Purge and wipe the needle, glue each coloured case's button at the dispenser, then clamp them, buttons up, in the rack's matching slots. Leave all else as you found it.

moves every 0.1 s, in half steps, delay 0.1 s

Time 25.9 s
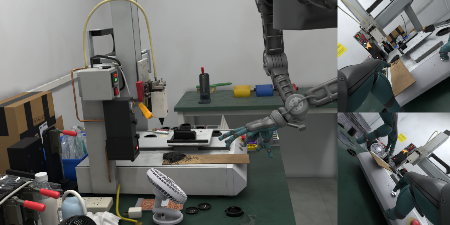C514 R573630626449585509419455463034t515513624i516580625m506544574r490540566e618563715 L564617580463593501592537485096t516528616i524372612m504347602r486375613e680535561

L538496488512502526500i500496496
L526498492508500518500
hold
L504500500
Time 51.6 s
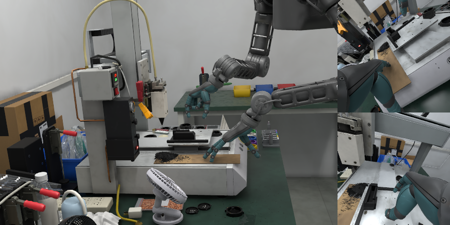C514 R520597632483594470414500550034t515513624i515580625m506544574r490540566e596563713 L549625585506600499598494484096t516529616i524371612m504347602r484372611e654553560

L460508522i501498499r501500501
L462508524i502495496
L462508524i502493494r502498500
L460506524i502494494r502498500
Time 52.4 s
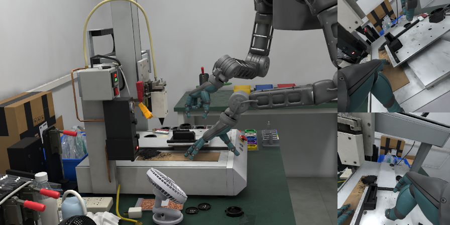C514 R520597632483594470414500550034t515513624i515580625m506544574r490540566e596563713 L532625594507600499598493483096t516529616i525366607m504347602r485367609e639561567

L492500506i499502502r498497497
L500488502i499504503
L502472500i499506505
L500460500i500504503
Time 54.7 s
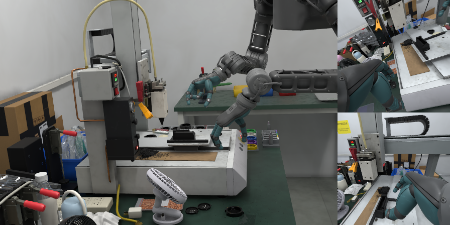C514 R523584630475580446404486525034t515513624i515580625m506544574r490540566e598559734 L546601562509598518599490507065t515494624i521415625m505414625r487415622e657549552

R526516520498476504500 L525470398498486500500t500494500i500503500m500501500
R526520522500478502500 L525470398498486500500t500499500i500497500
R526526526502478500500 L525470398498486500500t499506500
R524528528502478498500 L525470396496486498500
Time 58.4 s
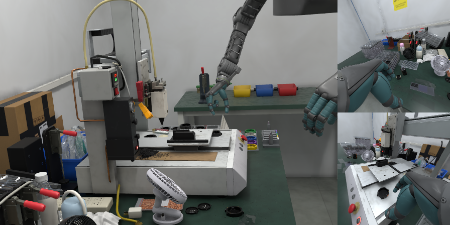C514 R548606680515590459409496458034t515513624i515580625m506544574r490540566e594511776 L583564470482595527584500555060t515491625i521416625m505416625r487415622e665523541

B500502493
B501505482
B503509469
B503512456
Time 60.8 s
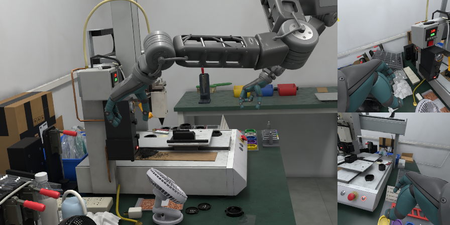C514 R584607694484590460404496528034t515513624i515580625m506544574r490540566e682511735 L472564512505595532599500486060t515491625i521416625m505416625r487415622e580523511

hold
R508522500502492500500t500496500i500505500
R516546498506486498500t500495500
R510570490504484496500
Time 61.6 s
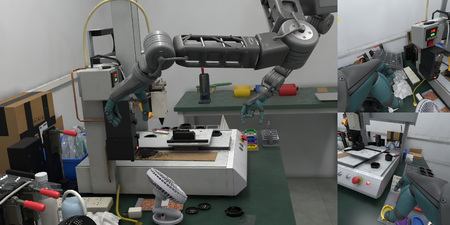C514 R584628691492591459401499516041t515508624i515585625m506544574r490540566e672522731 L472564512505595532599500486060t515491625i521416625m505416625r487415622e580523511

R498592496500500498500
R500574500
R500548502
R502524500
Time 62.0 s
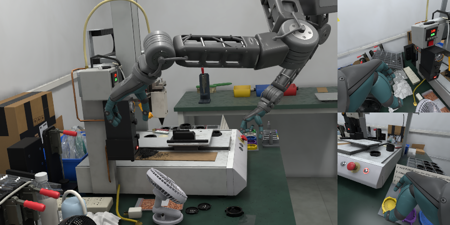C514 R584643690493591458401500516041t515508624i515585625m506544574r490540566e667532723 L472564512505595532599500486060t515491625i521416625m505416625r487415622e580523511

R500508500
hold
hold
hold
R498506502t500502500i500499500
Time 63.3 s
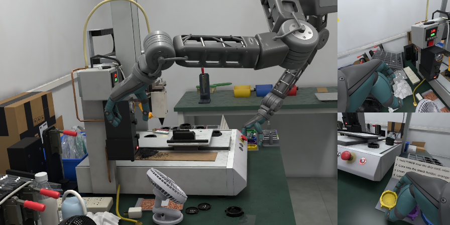C514 R584651692493591459401500516038t515510624i515583625m506544574r490540567e663536718 L472564512505595532599500486060t515491625i521416625m505416625r487415622e580523511

R500502500
hold
hold
Rt500506500i500495500
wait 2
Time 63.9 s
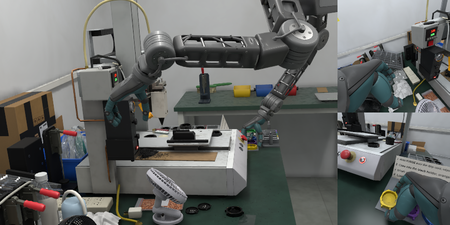C514 R584651692493591459401500516035t515513624i515582625m506544574r490540567e663536718 L472564512505595532599500486060t515491625i521416625m505416625r487415622e580523511

R502500500498500500500t500501500i500498500r500500499
Rt500505500i500493500m501500499r500500498
R500502500500500500500t501510499i501489499m501500497r500500497
R500500500t501511499i501488499r500500497
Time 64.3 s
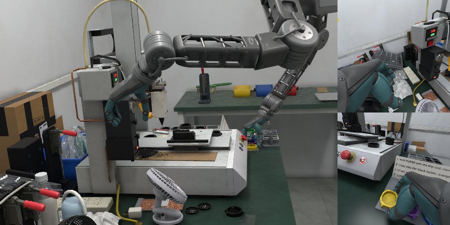C514 R584651692493590458401500516034t515514624i515581626m506544573r490540565e663536718 L472564512505595532599500486060t515491625i521416625m505416625r487415622e580523511

R500488500t501512499i501488499m500500497r500500497
R500474500i501488499m500500497r500500497
R498450504510502498500m500500497r500500497
R496430504518502496500m500500497r500500497
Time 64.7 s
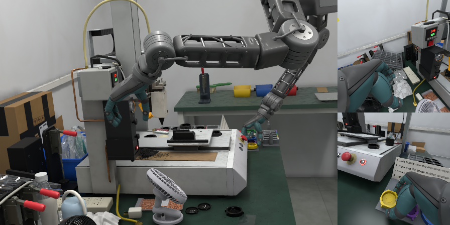C514 R584648692493591459401500517033t515514625i515580626m507544569r490540561e666533722 L472564512505595532599500486060t515491625i521416625m505416625r487415622e580523511

R496410506528502496500e536452544
R492402510534504494500m500500497r500501497
R490400516538506494500
R488406522538504494500m500500497
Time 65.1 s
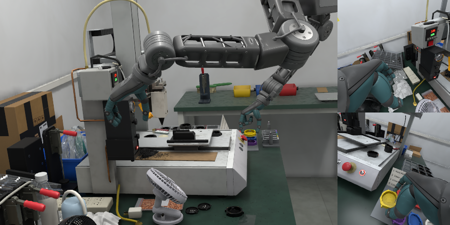C514 R583630694496598479402500519033t515514625i515580626m507544566r490541558e672523730 L472564512505595532599500486060t515491625i521416625m505416625r487415622e580523511

R482412534538504492500m500501498r500501499
R476416546538504492500
R473422556538504492500
R471428564538504492500m500501499r500501499e478482520
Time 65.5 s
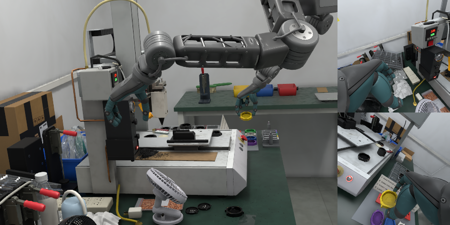C514 R579612703501600506402500522033t515514625i515580626m507545563r490542557e672518734 L472564512505595532599500486060t515491625i521416625m505416625r487415622e580523511

R469428570540504490500e472486520
R467428570540506490500e470490516
R469430568538506490500
R469434566536504492500
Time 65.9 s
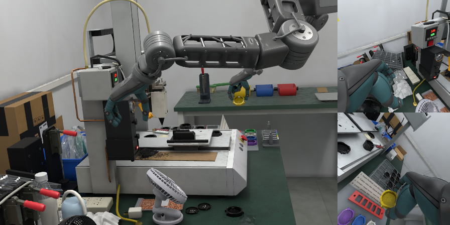C514 R574597718509594532403500526034t515514625i515580626m507546563r490543556e666516738 L472564512505595532599500486060t515491625i521416625m505416625r487415622e580523511

R475446554530502494500
R482464536520502496500
R492482516510502498500
R498494506
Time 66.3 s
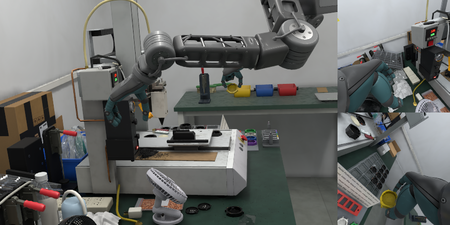C514 R569586729514587548404500527034t515514625i515580626m507546563r490543556e663515739 L472564512505595532599500486060t515491625i521416625m505416625r487415622e580523511

R500500500502500500500
hold
hold
hold
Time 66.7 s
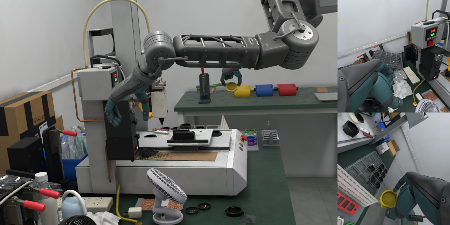C514 R569586729514586549404500528034t515514625i515580626m507546563r490543556e663515739 L472564512505595532599500486060t515491625i521416625m505416625r487415622e580523511

B497506503
R500500500 B492516507
B486529512
B481540517
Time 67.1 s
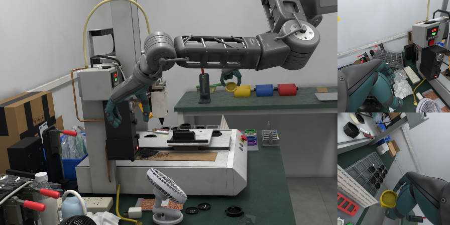C514 R567586725513586550404500526034t515514625i515580626m507546563r490543556e660515734 L473564507504595532599500487060t515491625i521416625m505416625r487415622e581523505

B477549521
B475556523
B474561524
B474562525
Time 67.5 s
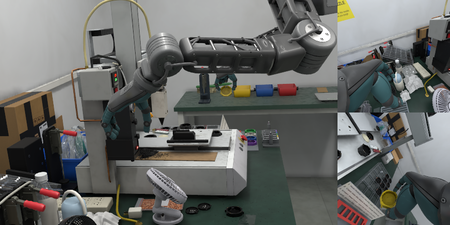C514 R556586699510586550402500521034t515514625i515580626m507546563r490543556e647515712 L475564475502595532600500493060t515491625i521416625m505416625r487415622e583523479

B476561525
B479557524
B483551521
B486542517
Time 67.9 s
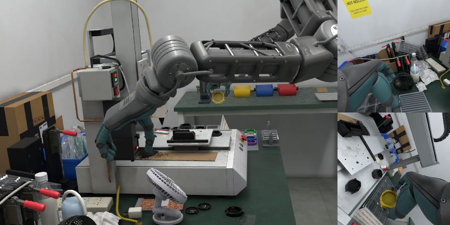C514 R544586668507586551401499514034t515514625i515580626m507546563r490543556e634515689 L479563440500595532600500500060t515491625i521416625m505416625r487415622e586523452

B490530512
B495518507
hold
hold
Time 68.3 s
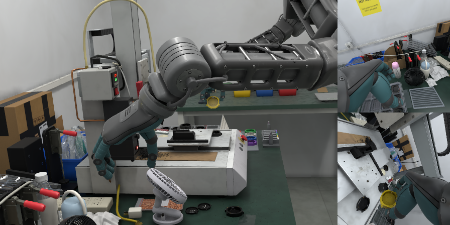C514 R538586654505586551401500511034t515514625i515580626m507546563r490543556e629515680 L480564424499595533600500503060t515491625i521416625m505416625r487415622e587523442

hold
hold
hold
hold
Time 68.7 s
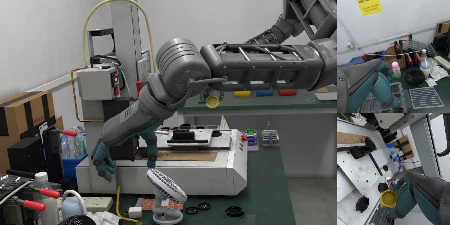C514 R539586655505586551401500511034t515514625i515580626m507546563r490543556e630515681 L480564425499595532600500503060t515491625i521416625m505416625r487415622e587523442

hold
hold
R488504474508502500500
R475508446518502498500t502513499
R463512414528502496500
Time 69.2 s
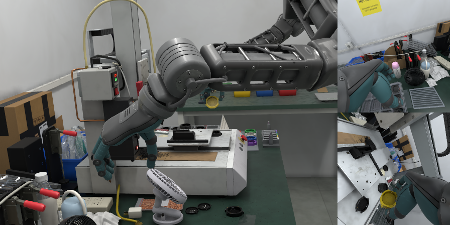C514 R537587652506584554401499511034t515514625i515580626m507546563r490543556e625520677 L481564425499595533600500503060t515491625i521416625m505416625r487415622e587523442

R459514404534504496500
R457514396536506496500e399568403
R457514396536504496500e399554395
R455512398536504496500e405542387
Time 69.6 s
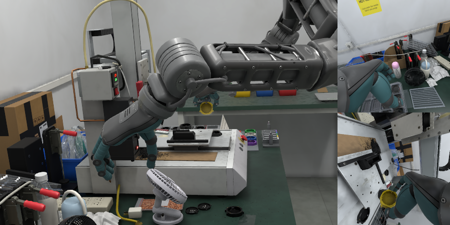C514 R529589633510569572401500514034t516514625i515580626m507546563r490543556e606534658 L480564424499595532600500503060t515491625i521416625m505416625r487415622e587523442

R457516400534504496500t500512498e415532379
R457522412532504498500e427520383
R459526432528502498500
R470524464520502498500
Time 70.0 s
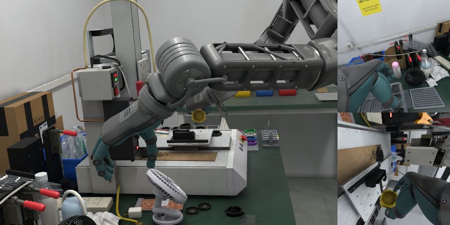C514 R520592615514550586401499517034t516514624i515580626m507546563r490543556e590539635 L480564424499595532600500503060t515491625i521416625m505416625r487415622e587523442

R480520490510502498500
R490512504504500500500
hold
hold
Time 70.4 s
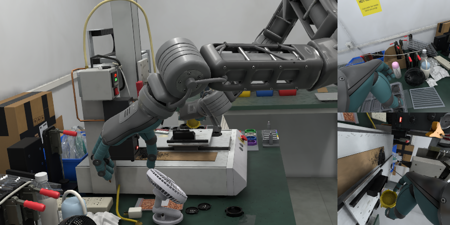C514 R516595613516543589402498518034t516514624i515580626m507546563r490543556e587539629 L480564424499595532600500503060t515491625i521416625m505416625r487415622e587523442

hold
hold
R500504500
R502508500500500498500
R504512502502500498500
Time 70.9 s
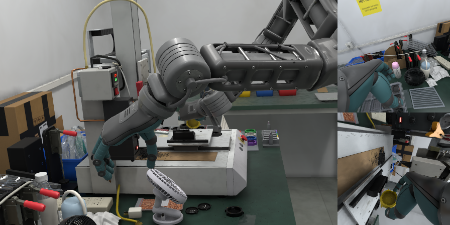C514 R516595613515543589402499518034t516514624i515580626m507546563r490543556e588539629 L480564424499595532600500503060t515491625i521416625m505416625r487415622e587523442

R504512502502500498500
R504512504502500498500
R504510502502500498500
R504508502
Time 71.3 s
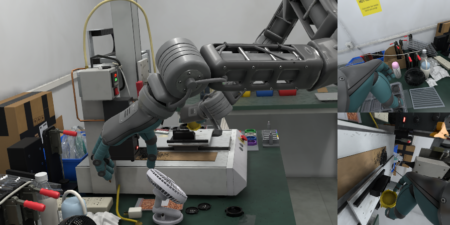C514 R517598613516542589402500518034t516514624i515580626m507546563r490543556e588539628 L480564424499595532600500503060t515491625i521416625m505416625r487415622e587523442

R502506498
R498504494
R496502490
R494500490t499512499
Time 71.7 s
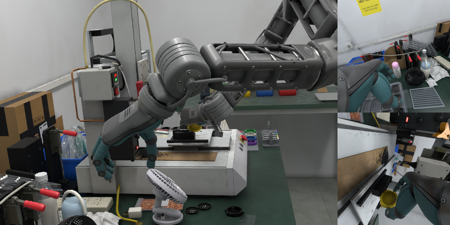C514 R517599612516541590402500518034t516514624i515580626m507546563r490543556e588540627 L480564424499595532600500503060t515491625i521416625m505416625r487415622e587523442

R490500496
R488500500
R488500502
R488500502
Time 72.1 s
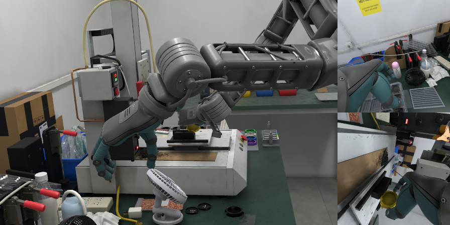C514 R515599612516541590402500518034t514514625i515580626m507546563r490543556e586539625 L480564424499595532600500503060t515491625i521416625m505416625r487415622e587523442

R488500502
R488500502
R488502502
R488502502
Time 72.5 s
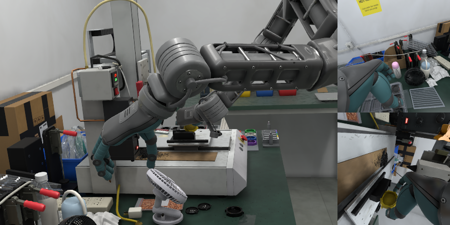C514 R513599612516541590402500518034t514514625i515580626m507546563r490543556e585539624 L480564424499595532600500503060t515491625i521416625m505416625r487415622e587523442

R486500502
R486500504t502512498
R488502504
R490504504
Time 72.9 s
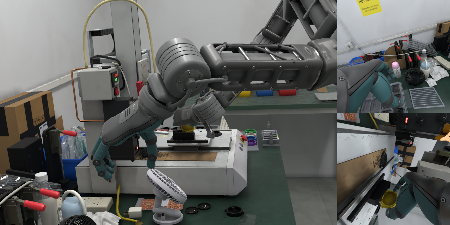C514 R510599613516541590402500518034t515514624i515580626m507546563r490543556e584538623 L480564424499595532600500503060t515491625i521416625m505416625r487415622e587523442

R490504502
R488504502
R488504502
R490506502
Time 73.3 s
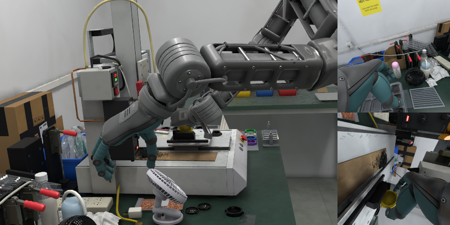C514 R508600614516541590402500518034t515514624i515580626m507546563r490543556e583537622 L480564424499595532600500503060t515491625i521416625m505416625r487415622e587523442

R492508504
R494510502
R498512500
R500512498
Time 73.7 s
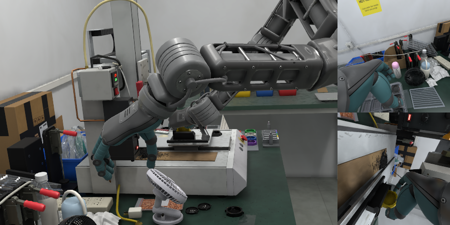C514 R507602614516541590402500518034t515514624i515580626m507546563r490543556e582537620 L480564424499595532600500503060t515491625i521416625m505416625r487415622e587523442

R502512500
R502512500
hold
R500500500
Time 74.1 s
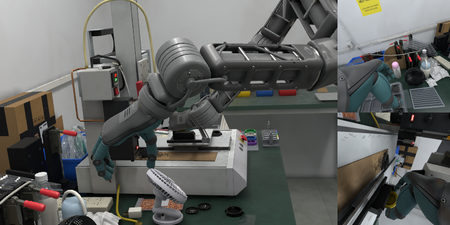C514 R507604614516541590402500518034t515514624i514580625m507546563r490543556e582537619 L480564424499595532600500503060t515491625i521416625m505416625r487415622e587523442

hold
hold
hold
hold
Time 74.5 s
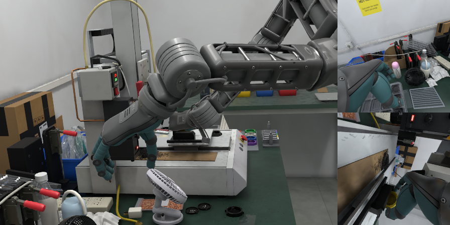C514 R507604614516541590402500518034t515514624i515580625m507546563r490543556e582537619 L480564424499595532600500503060t515491625i521416625m505416625r487415622e587523442

hold
Rt500510499i501490499
R500500502t500504500i500496500
Rt500499500i500501500
Rt500497500i500503500
Rt500496500i500505500
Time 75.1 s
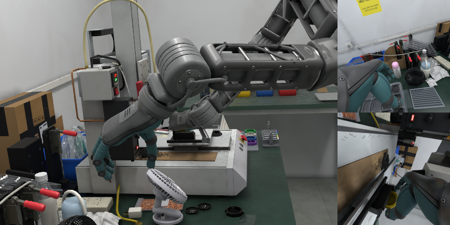C514 R507604614516541590402500518036t515512624i515582625m507546563r490543556e582537619 L480564424499595532600500503060t515491625i521416625m505416625r487415622e587523442

Rt500494500i500506500m500499504r500499504
Rt500496500i501505500m500498507r500498506
Rt500498500m500498507r500497507
Ri501502500m500499507r500499505
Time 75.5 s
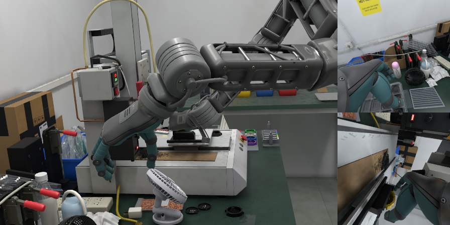C514 R507604614516541590402500518043t515507624i515587626m507543569r490541561e582537619 L480564424499595532600500503060t515491625i521416625m505416625r487415622e587523442

R502494498r500500504
R508488494m500500503
R522480492i500499500r500500502
R540476490i500498500m500500501
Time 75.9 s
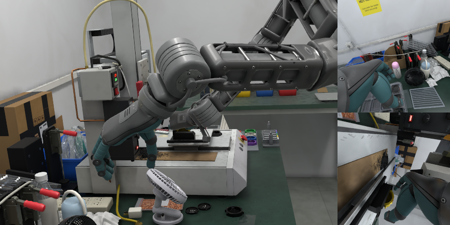C514 R509601613516541590402500518043t515507624i515588626m507543573r490540565e584538622 L480564424499595532600500503060t515491625i521416625m505416625r487415622e587523442

R554476493496498504500
R562482497490498508500
R564492505482496512500
R564500511474494518500
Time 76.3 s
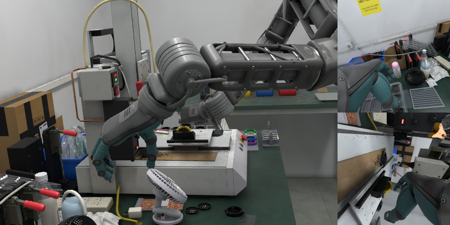C514 R520598612512549587401496516042t515507624i515586626m507543574r490540566e593541632 L480564424499595533600500503060t515491625i521416625m505416625r487415622e587523442

R564506515470494520500
R566508517470494520500e567498571
R566510515468494520500e567492569
R566510517468494522500
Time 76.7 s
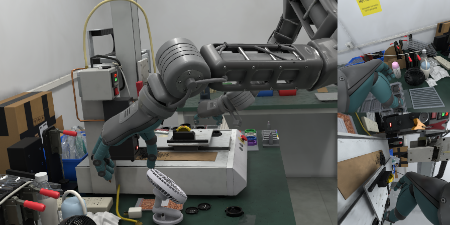C514 R533600615499567574402484513042t515507624i515586626m507543574r490540566e607541647 L480564424499595533600500503060t515491625i521416625m505416625r487415622e587523442

R570514519470494522500
R572518521470494520500 L500500500
R576526523470494520500
R580530525470494520500
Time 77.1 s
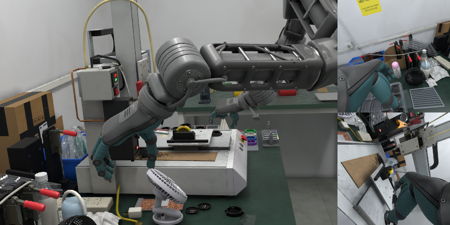C514 R547604618485580558405472513042t515507624i515586626m507543574r490540566e623537659 L480564424499595533600500503060t515491625i521416625m505416625r487415622e587523442

R586538529472494520500e569464549
R590546531472494520500e562462543
R592552535472494520500e558462533
R594552535472494518500e554466525
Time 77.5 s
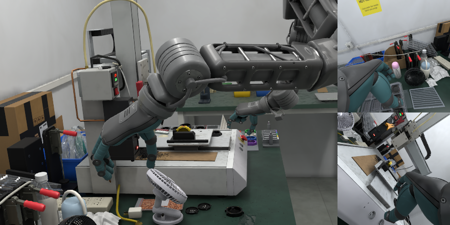C514 R565613624470586540409461516042t515507624i515586626m507543574r490540566e637529668 L480564424499595533600500503060t515491625i521416625m505416625r487415622e587523442

R584554533472494518500
R568556533472494518500
R536558532472494520500
R502558528472494520500
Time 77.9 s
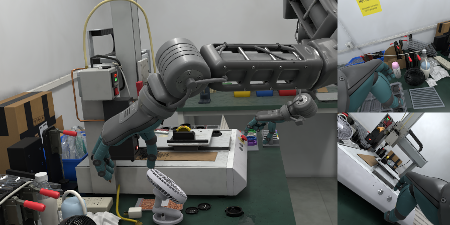C514 R579624630457587522414452520042t515507624i515586626m507543574r490540566e643526670 L480564424499595533600500503060t515491625i521416625m505416625r487415622e587523442

R484548520476496516500
R482534514484498510500
R492518508492498504500
hold
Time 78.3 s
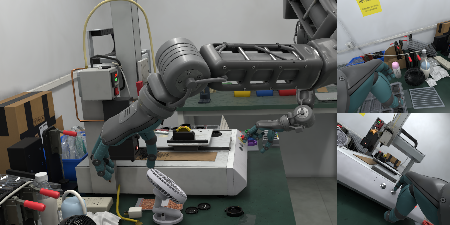C514 R576632633449585510418448524042t515507624i515586626m507543574r490540566e641529667 L480564424499595532600500503060t515491625i521416625m505416625r487415622e587523442

hold
R498500500
hold
hold
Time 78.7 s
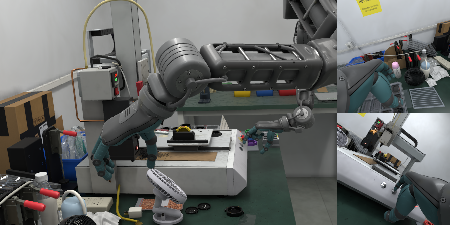C514 R576632633449585510418448524042t515507624i515586626m507543574r490540566e640529667 L480564424499595532600500503060t515491625i521416625m505416625r487415622e587523442

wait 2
R502504502
R502508506498502500500
R502510506
R498508506
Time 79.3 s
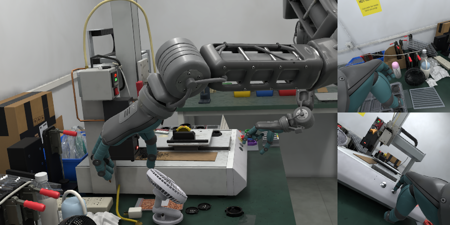C514 R576633633449585509418448525042t515507624i515586626m507543574r490540566e640529667 L480564424499595532600500503060t515491625i521416625m505416625r487415622e587523442

R496508502
R494506502500500502500
R492508500
R492508500i500499500
